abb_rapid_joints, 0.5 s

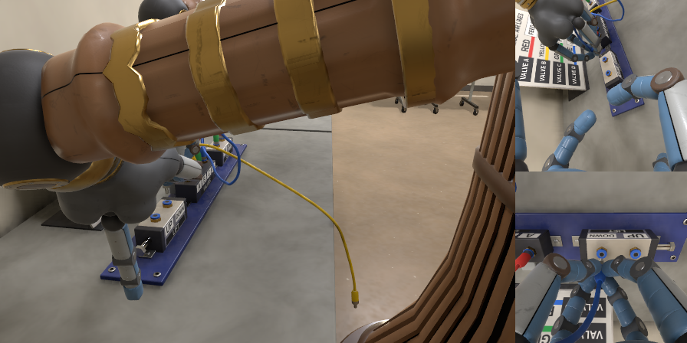R joints -1 60 -86 73 55 -84 30, 647 191 121, 9 -2 -100, 71 70 5, 8, tips 0 -13 177, 12 3 177, -4 14 178, -15 -4 179. L joints 89 65 -106 87 130 -66 -7, 589 411 214, 21 -85 -49, -97 -23 -2, 28, tips 0 24 162, 137 0 165, 0 -23 163, -143 0 160. Torso joints 554. Base. Camera 359 855 414, 15 -91 -38, -99 -16 0
T_ROB_R: MoveAbsJ [-1.2,60.3,-85.8,72.6,55.0,-84.2,29.8], vmax, fine, tool0;
T_ROB_R: g_MoveTo 7.5;
T_ROB_R: Set_thumb [0.0,-13.1,176.9];
T_ROB_R: Set_index [11.7,2.6,177.0];
T_ROB_R: Set_middle [-4.2,14.0,178.2];
T_ROB_R: Set_ring [-15.1,-3.7,179.0];
T_ROB_L: MoveAbsJ [88.7,65.3,-105.6,86.7,129.6,-65.9,-6.7], vmax, fine, tool0;
T_ROB_L: g_MoveTo 27.6;
T_ROB_L: Set_thumb [0.0,23.8,162.4];
T_ROB_L: Set_index [136.9,0.0,165.3];
T_ROB_L: Set_middle [0.0,-23.3,163.0];
T_ROB_L: Set_ring [-143.1,0.1,160.2];
Set_torso [554.0];
Set_base [0.0,0.0,0.0];

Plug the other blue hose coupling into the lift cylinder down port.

T_ROB_R: MoveAbsJ [-3.0,59.8,-87.1,70.5,52.3,-83.6,30.6], vmax, fine, tool0;
T_ROB_R: g_MoveTo 0.0;
T_ROB_R: Set_thumb [0.0,6.6,164.1];
T_ROB_R: Set_index [-17.9,0.2,155.6];
T_ROB_R: Set_middle [-0.5,-19.2,154.5];
T_ROB_R: Set_ring [20.1,0.4,154.0];
T_ROB_L: g_MoveTo 27.9;
T_ROB_L: Set_thumb [0.0,23.9,162.4];
T_ROB_L: Set_index [142.9,0.0,159.9];
T_ROB_L: Set_middle [0.0,-23.5,162.9];
T_ROB_L: Set_ring [-147.3,0.1,156.1];
Set_base [0.1,-0.1,0.0];
